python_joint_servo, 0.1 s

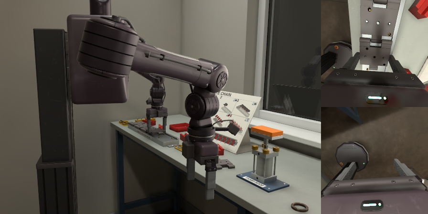R joints 102 97 -118 131 -79 -12 -61, 283 -368 138, -1 0 -100, 7 -100 0, 110. L joints 76 87 -105 89 -61 0 19, 351 537 57, -1 0 -100, 96 29 -1, 84. Torso joints 794. Base. Camera 31 -1068 471, 20 96 -17, 98 -21 0
right.servo_j([1.776, 1.702, -2.059, 2.283, -1.376, -0.203, -1.073])
right.gripper.move(0.110)
left.servo_j([1.328, 1.523, -1.839, 1.553, -1.066, -0.008, 0.325])
left.gripper.move(0.084)
torso.move(0.794)
base.move(0.000, 0.000, 0.000)

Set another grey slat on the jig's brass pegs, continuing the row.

left.servo_j([1.319, 1.513, -1.842, 1.545, -1.054, -0.006, 0.327])
left.gripper.move(0.074)
